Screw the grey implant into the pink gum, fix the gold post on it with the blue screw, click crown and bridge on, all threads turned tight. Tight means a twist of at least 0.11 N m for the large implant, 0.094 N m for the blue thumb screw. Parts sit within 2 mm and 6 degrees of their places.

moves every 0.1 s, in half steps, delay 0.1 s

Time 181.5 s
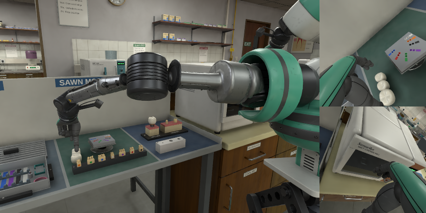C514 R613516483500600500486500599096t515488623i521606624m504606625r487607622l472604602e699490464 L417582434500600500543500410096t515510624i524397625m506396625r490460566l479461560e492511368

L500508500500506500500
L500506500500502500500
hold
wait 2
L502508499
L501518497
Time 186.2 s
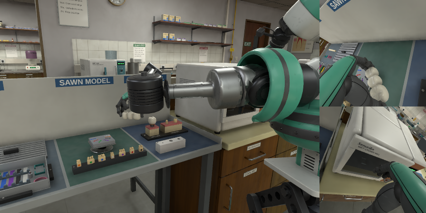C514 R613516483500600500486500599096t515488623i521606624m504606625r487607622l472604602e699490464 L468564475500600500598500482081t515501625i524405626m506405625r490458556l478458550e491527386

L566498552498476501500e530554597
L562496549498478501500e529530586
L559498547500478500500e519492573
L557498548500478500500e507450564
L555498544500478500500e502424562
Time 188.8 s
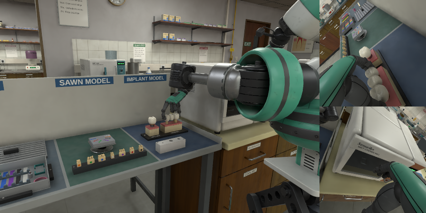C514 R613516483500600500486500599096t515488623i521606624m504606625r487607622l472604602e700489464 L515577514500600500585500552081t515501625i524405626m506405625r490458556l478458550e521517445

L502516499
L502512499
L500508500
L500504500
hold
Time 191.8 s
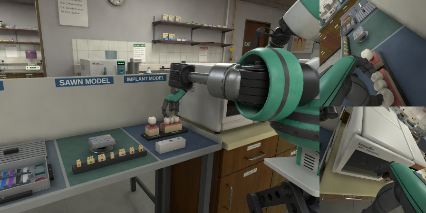C514 R613516483500600500486500599096t515488623i521606624m504606625r487607622l472604602e700489464 L514574514499600500585500553048t515484624i523419626m506423625r490460566l479461559e520516445

Lt500497500i500505500m500505500
L500500500t500497500i500505500m500505500
Lt500496500i500505500m501505500
Lt500496500i500505500m501505500
L502500499t500496500i500505500m500505500
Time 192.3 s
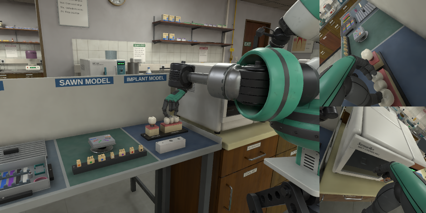C514 R613516483500600500486500599096t515488623i521606624m504606625r487607622l472604602e700489464 L514574514499600500585500553035t515479624i523426626m506431625r490460566l479461559e520516445

Lt500496500i500506500m500505500
L500500500t500496500i500506500m500505500
Lt500496500i500506500m500505500
L500500500t500496500i500506500m500505500
Lt500496500i500506500m500505500
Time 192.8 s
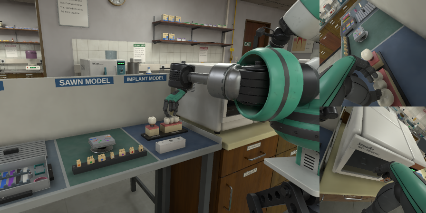C514 R613516483500600500486500599096t515488623i521606624m504606625r487607622l472604602e700489464 L514574514499600500585500553022t515474624i523435626m506438625r490460566l479461559e520516445

Lt500495500i500506500m500505500
L500500500t500495500i500506500m500505500
Lt500495500i500506500m500505500
Lt499495500i500506500m500505500
Lt499495500i500506500m500504500
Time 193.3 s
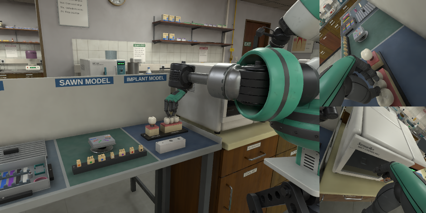C514 R613516483500600500486500599096t515488623i521606624m504606625r487607622l472604602e700489464 L514574514499600500585500553007t516467624i524444626m506446625r490460566l479461559e520517445

L500500500t500495500m500503500
Lt500495500i500503499
Lt500495500
hold
Lt501494498i499503499m499503498
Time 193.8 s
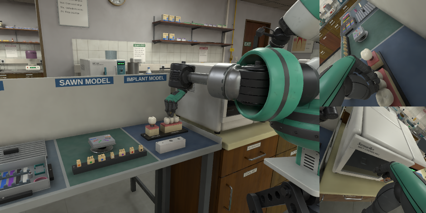C514 R613516483500600500486500599096t515488623i521606624m504606625r487607622l472604602e700489464 L514574514499600500585500553000t515460625i524449625m507449626r490460566l479461559e520517445

Lt501487494i498507497m499507496r500500497l500500498
L499502498t501486494i498508497l501500497
L499508498t500496498i499503499m500502499r500500497
L500514500t500498500i500501500m500501500r500500497l501499497
L502516499r500500497
L502522499r500499498
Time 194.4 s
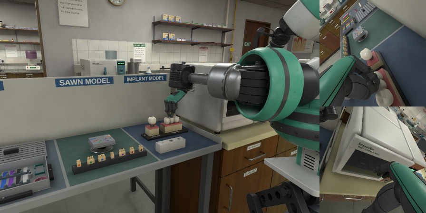C514 R614516483500600501486499599096t515488623i521606624m504606625r487607622l472604602e699489464 L514575514499600501585500553000t515460624i523451625m506451624r490460561l479460555e520517445

L500526500l500499499
L501530502
L501532502t502488496i499504499m500503499
L503534501t503480492i498507497m499507497r500499499
L503536501t503477490i497508496m499508496r500499498l500500498
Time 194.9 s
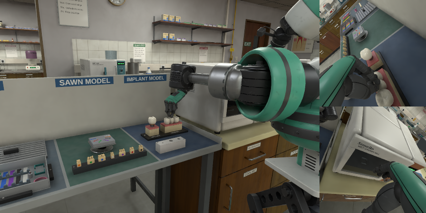C514 R614516482500600501486499599096t515488623i521606624m504606625r487607622l472604602e699489464 L514575513498600502584501554000t515460624i523453625m506452624r490459560l479459554e520518445

L502538504t503478490r500499497
hold
L503540501496502496500r500499498l500499498
hold
Lr499499498
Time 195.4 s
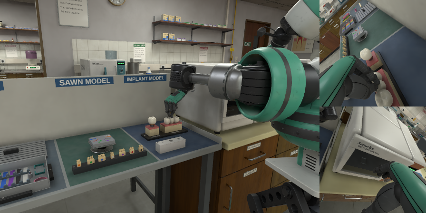C514 R614516482500600501486499599096t515488623i521606624m504606625r487607622l472604602e700489464 L513575514498600502584500554000t514457623i522452624m504454623r490458557l478459552e520518445

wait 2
L504528500
L504518500
L504502500
L504488500m501506496
L504470498t502493497i501499500m502497500r500501502l500501501
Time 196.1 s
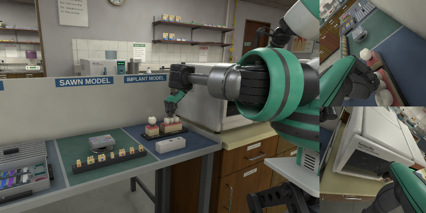C514 R613516483500600500486500599096t515488623i521606624m504606625r487607622l472604602e700490464 L514575514499600501585500553000t514457623i522451625m504454624r490457556l478458551e520517445

L503454496t501517502i502484502m502478503r500501504l501501503e497472499
L506438490t501534501i503466501m501469502r501503507l501503506e495454494
L513428480t500535501i501468500m501468501r500502508l501502507e489442487
L525422461t500523500i499478499m501479499e480428472
Re500500500 L535430440r500499503e474424461
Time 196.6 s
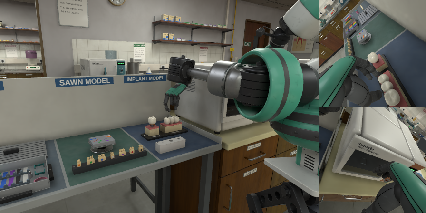C514 R613516483500600500486500599096t515488623i521606624m504606625r487607622l472604602e700489464 L515563512500600501585500553044t515483625i525423627m506425626r490460563l479461556e518509443

L540444431r500500501l500500501e474430457
L539462429m500499500r500500501e479446461
L533474441e488456470
L527480455e494466479
L519486471e496482487
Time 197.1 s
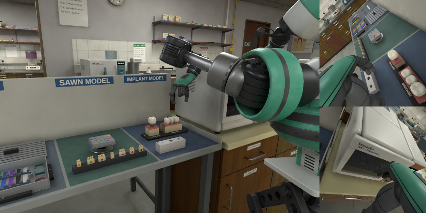C514 R613516483500600500486500599096t515488623i521606624m504606625r487607622l472604602e700490464 L524551497500600501585500553062t515492625i523415626m507415625r490460566l478461559e513494434

L513490480498500501500e498488492
L505496488
hold
hold
hold
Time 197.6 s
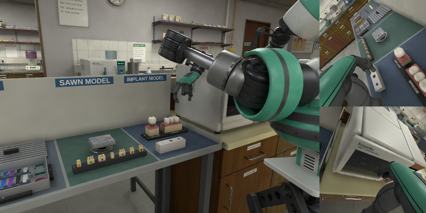C514 R613516483500600500486500599096t515488623i521606624m504606625r487607622l472604602e699489464 L527548492499600501585500553062t515492625i523415626m507415625r490460566l478461559e512491431

hold
hold
hold
hold
hold
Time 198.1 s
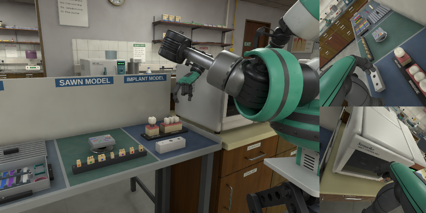C514 R613516483500600500486500599096t515488623i521606624m504606625r487607622l472604602e699490464 L527549492499600500585500553062t515492625i523415626m507415625r490460566l478461559e512491432

hold
hold
hold
hold
hold
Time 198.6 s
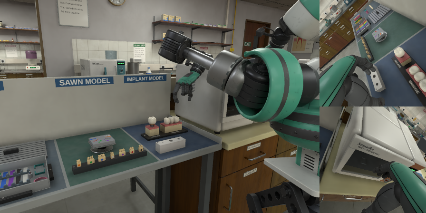C514 R613516483500600500486500599096t515488623i521606624m504606625r487607622l472604602e699490464 L527549492499600500585500553062t515492625i523415626m507415625r490460566l478461559e512491432

done
